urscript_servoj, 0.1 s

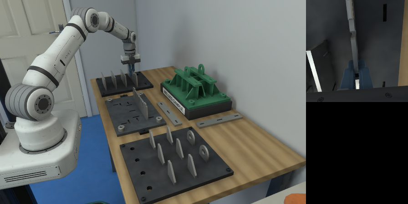R joints -54 53 65 0 62 -44, 463 556 46, 0 0 -100, 99 14 0, 6. Torso joints 484. Base. Camera 337 -709 527, 17 86 -48, 98 -22 -3
servoj([-0.9424, 0.9247, 1.1344, 0.0022, 1.0820, -0.7673])
rq_move(241)
set_torso([0.484])
set_base([0.000, 0.000, 0.0000])

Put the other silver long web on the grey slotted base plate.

servoj([-0.9428, 0.9196, 1.1359, 0.0009, 1.0839, -0.7663])
rq_move(255)
